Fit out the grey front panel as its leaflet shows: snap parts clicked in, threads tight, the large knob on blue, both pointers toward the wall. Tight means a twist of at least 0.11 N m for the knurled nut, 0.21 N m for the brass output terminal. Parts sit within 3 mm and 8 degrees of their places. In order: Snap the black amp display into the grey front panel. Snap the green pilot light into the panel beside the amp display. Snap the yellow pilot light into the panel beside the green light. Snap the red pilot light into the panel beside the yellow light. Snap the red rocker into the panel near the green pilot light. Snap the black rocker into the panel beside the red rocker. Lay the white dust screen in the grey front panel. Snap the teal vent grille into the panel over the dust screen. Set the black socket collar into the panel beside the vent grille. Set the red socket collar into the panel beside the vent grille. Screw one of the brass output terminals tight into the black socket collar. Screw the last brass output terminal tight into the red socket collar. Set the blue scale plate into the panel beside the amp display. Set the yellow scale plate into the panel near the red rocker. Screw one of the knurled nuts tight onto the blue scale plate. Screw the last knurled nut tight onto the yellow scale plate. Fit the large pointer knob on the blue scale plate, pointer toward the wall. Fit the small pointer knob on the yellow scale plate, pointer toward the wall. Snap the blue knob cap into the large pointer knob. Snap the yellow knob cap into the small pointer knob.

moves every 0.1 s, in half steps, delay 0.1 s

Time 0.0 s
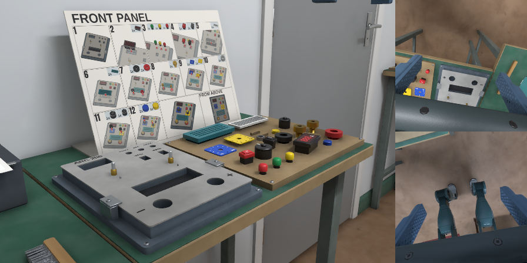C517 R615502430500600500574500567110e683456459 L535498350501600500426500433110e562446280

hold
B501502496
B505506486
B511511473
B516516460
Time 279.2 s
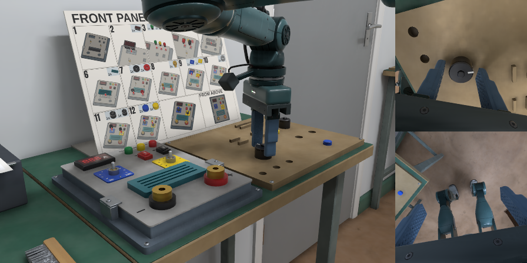C517 R628502460500600500599500514110e701456447 L527565423500600499473501596047e491492359

hold
hold
L500500500500500500460
L500500500500500500460
L500500500500500500460
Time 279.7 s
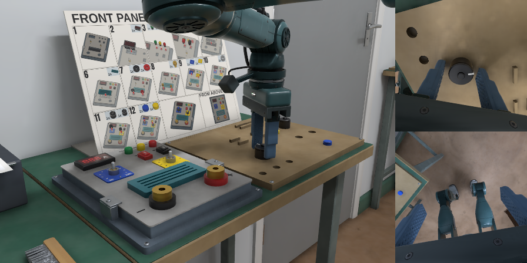C517 R628502460500600500599500514110e701456447 L527565423500600499473501596041e491492359

L500500500500500500463
hold
hold
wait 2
L487480493
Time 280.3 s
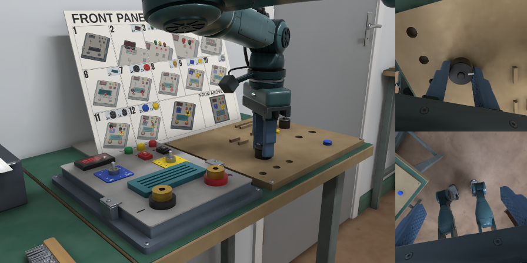C517 R628502460500600500599500514110e701456447 L527565423500600499473501596032e491492359

L469462486
L444458474500498500500
L423462464
L413468460500498500500e511438435
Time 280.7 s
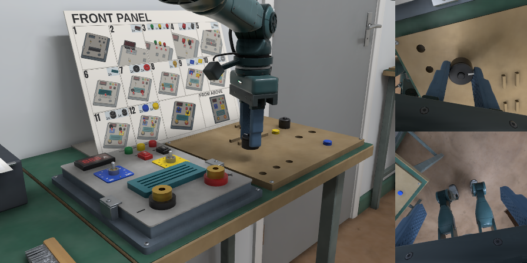C517 R628502460500600500599500514110e701456447 L516557417500600500473501596032e491481349

L409474459500496500500e516450443
L407478459e518454452
L406482457498498500500
L408484457498498500500
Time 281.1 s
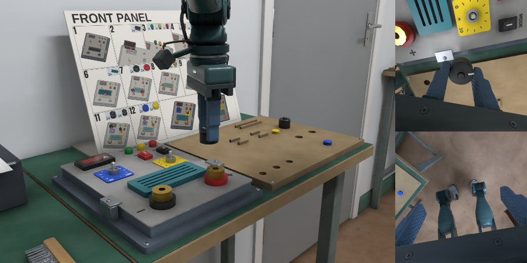C517 R628503460500600500599500514110e701456447 L495552408501600499471501596032e495470338

L406488457500496502500
L404492457
L407494459500498500500
L411502459500498500500
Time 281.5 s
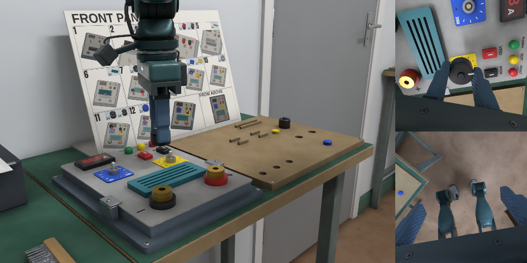C517 R628502460500600500599500514110e701456447 L474550399501600499468501595032e498466334

L419508464500498502500
L442516474
L465522485
L485514493498498500500
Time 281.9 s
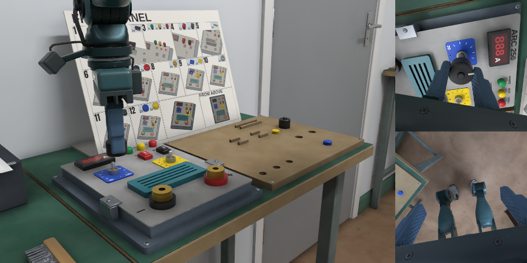C517 R628502460500600500599500514110e701456447 L461553393500600499468501595032e497468335

hold
L500500500500500500500
hold
hold
L500504500500498500500
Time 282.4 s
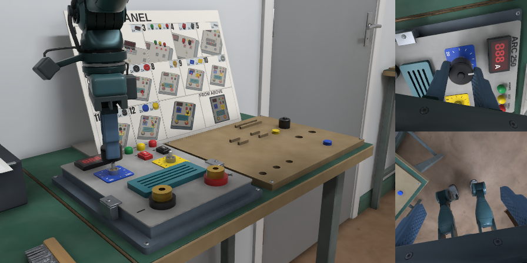C517 R628502460500600500599500514110e701456447 L461554393500600499467501594032e497468335

L500510500500496500500
L500516500
L500520502
L500520502
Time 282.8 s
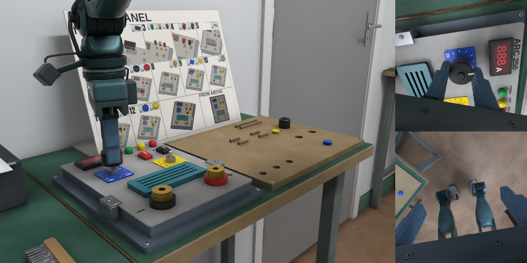C517 R628502460500600500599500514110e701456447 L461557393500600499465501594032e496469336

L500516500
L500512500
L500512500
hold
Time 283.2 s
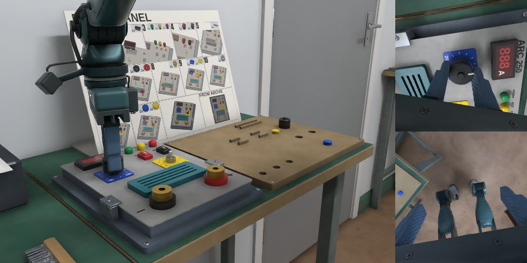C517 R628503460501600500599500514110e701456447 L461560393501600499465502594032e496470337

L500498500
hold
hold
L500510500
L500518500
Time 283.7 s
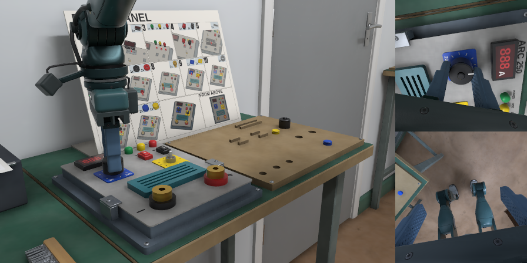C517 R628502460500600500599500514110e701456447 L461560393500600499465501594032e496470337

L500524500
L500530500
L498530500
L498528500
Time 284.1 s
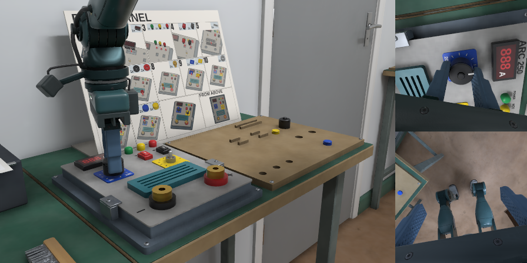C517 R629502460500600500599500514110e701456447 L461560393500600499465501594032e496470337

L498518500
L500508500
L500500500
L498496500
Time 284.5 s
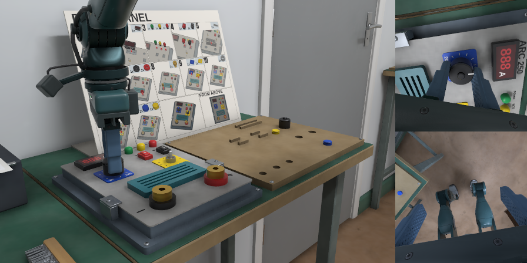C517 R629503460500600500599500514110e701456447 L461560393500600499465501594032e496470337

L498494500
hold
hold
L498494500500500500510
hold
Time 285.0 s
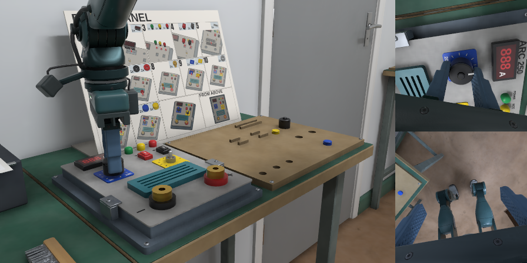C517 R628502460500600500599500514110e701456446 L460559393500600499465501594039e496469337

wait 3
L502500500
hold
hold
L500480500
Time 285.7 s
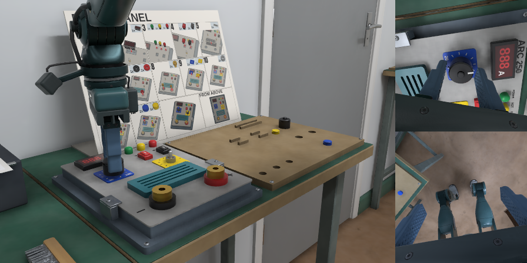C517 R628502460500600500599500514110e701456447 L461559393500600499465501594042e496469337

L506462504500500500497
L526458522
L548464545500502500500
L567474561500504500500
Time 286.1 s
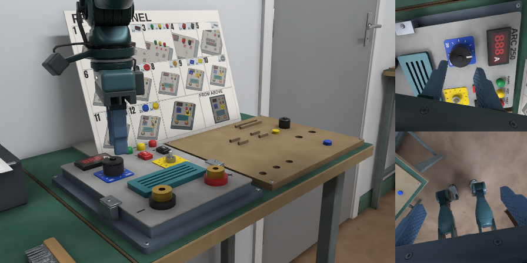C517 R628502460500600500599500514110e701456447 L466551398500600499466501594039e497467335

L575484568500504500500
L580488572500504500500
L582492572500504498500
L582494572500504498500
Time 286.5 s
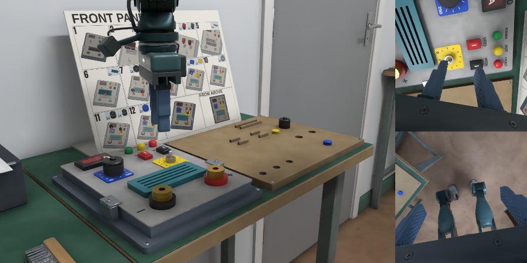C517 R628502460500600500599500514110e701456447 L484548413500600499469501595039e494473342

L580496572500504500500
L580500572500504500500
L580502572500504500500
L580502574502504500500
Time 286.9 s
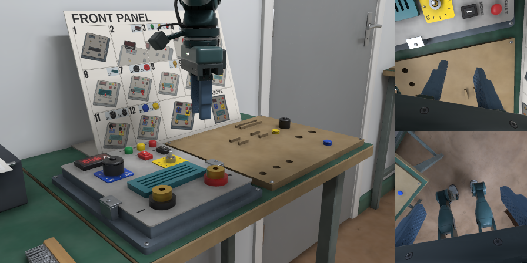C517 R628502460501600500599500514110e701456447 L501547429500600499472501596039e491486355

L582504574502504500500e505560586
L580506572500504500500
L580506572500504500500
L580510572500504500500
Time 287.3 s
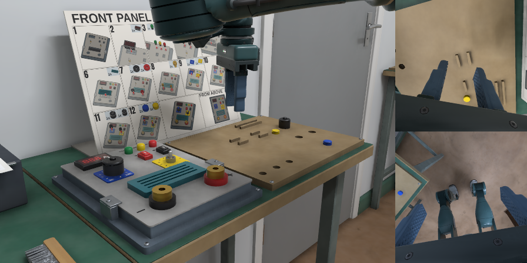C517 R628502460501600500599499514110e701456447 L520548445500600499474501597039e494499375

L580510574500504500500
L580514572500504500500
L580518570500504500500
L575522568502504500500
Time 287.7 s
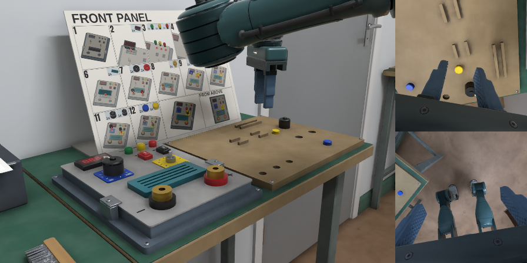C517 R628502460501600500599499514110e701456447 L537551461500600499477501597039e503508396

L569526563502504500500
L548530545
L528530524
L513518511
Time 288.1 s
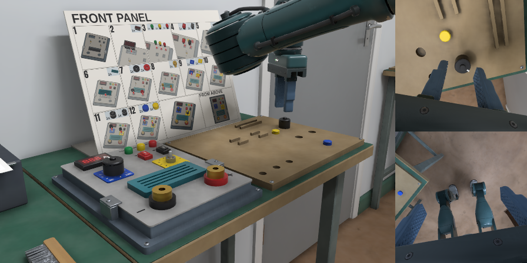C517 R628502460500600500599500514110e701456447 L549557471499600499479501598039e512512406

hold
hold
hold
L498516500500502500500
L498530500
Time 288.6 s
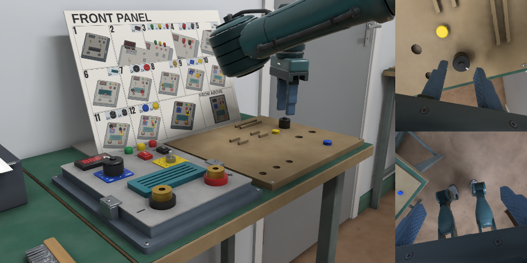C517 R628502460500600500599500514110e701456447 L549558472500600499479500598039e513513406

L500534500
L500528500
L500516500
L500506500
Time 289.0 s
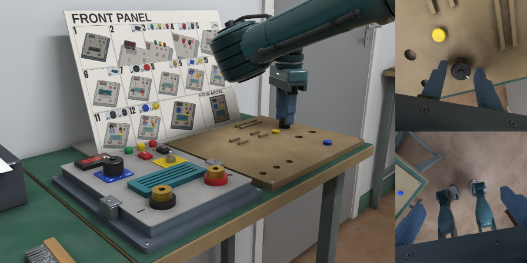C517 R628502460500600500599500514110e701456447 L549565471500600499480501598039e513515406

L500502500
hold
L500500500500500500461
hold
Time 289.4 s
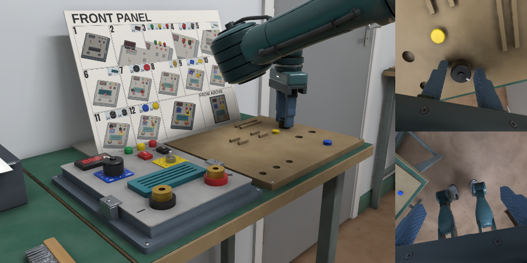C517 R628502460500600500599500514110e701456447 L549566471500600499480501598039e513515406

hold
hold
hold
hold
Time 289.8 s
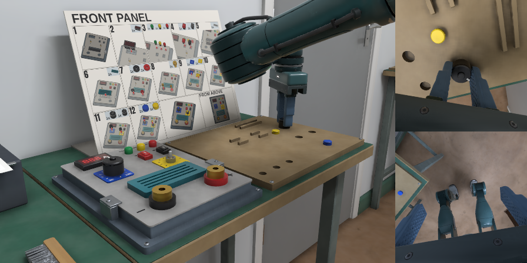C517 R628502460500600500599500514110e701456447 L549566471500600499480501598027e513515406

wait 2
L489484489500496500500
L476468476500490500500e472480478
L459466457500482498500
L443470440500476498500
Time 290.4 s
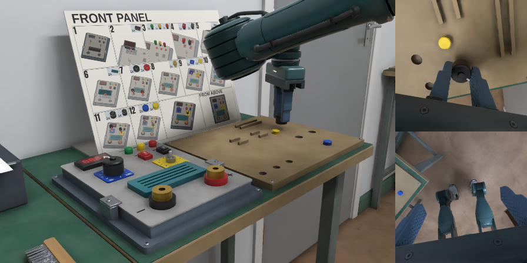C517 R628503460500600500599500514110e701456447 L544560466500600500472500596027e508512401

L435476431500474500500
L430478429498474500500
L430482429498472500500
L433486431498472500500
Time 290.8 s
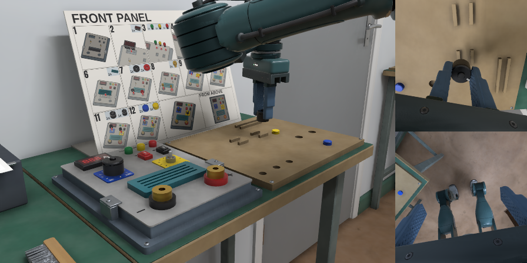C517 R628502460500600500599500514110e701456447 L529555451500600500453500588027e497506383

L432488429500472500500
L430488429500472500500
L430488429500472500500
L432490429498472500500
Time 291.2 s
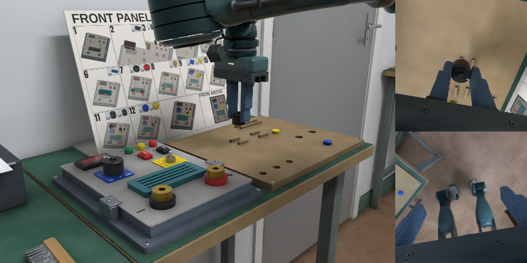C517 R628502460500600500599500514110e701456447 L513553435500600500435500576027e491494363

L430492429498472500500
L431494431500474498500
L430496429500472500500
L430498429500472500500
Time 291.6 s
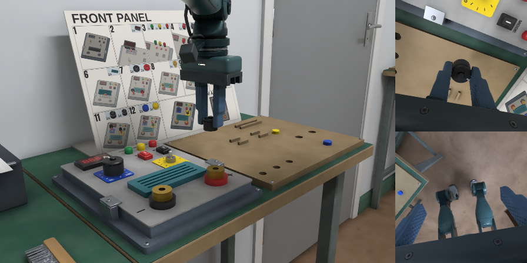C517 R628502460500600500599500514110e701456447 L498551420500600499421500561027e492478347

L435502433500474500500
L439506438500476500500
L454510453498482500500
L472514472498488500500e505494486
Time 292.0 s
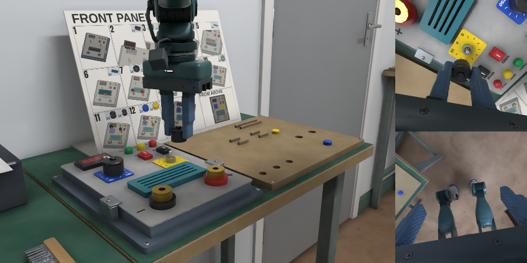C517 R628502460500600500599500514110e701456447 L485552407501600499411501546027e496467339

L487510487
hold
hold
hold
hold
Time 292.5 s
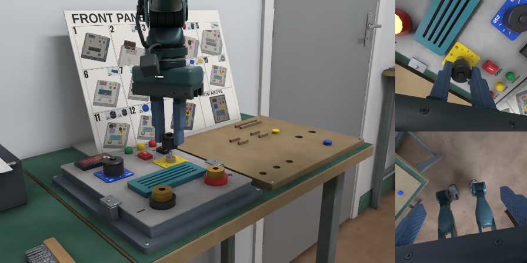C517 R628502460500600500599500514110e701456447 L483554405500600499410501544027e496467338

L500506502502494500500
L500512502502488500500
L500516500
L500518500
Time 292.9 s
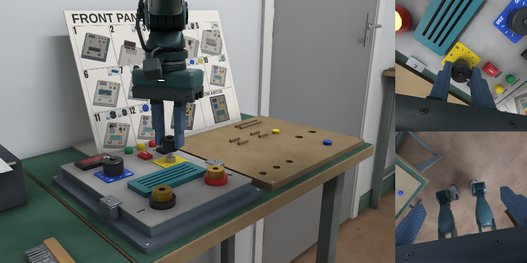C517 R628502460500600500599500514110e701456447 L483556405501600499408501539027e495468339

L500518500
L498516500
L498510500
hold
